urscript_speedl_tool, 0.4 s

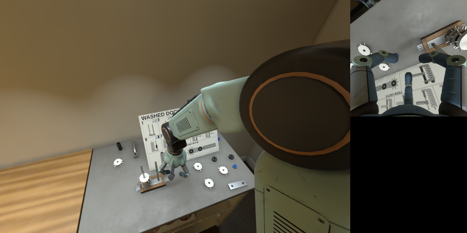R 0 567 313, 0 100 -1, -78 0 63, 48, tips 0 -32 133, 28 15 133, -28 16 133. Base. Camera 1534, 0 63 78, 100 0 0

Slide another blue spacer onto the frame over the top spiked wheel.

speedl(in_tool([-0.113, -0.042, 0.151, 0.00, 0.00, 0.12]), a=5)
rq_move(169)
set_thumb([0.000, 0.000, 0.000])
set_index([0.000, 0.000, 0.000])
set_middle([0.000, 0.000, 0.000])
set_base([0.000, 0.000, 0.000])
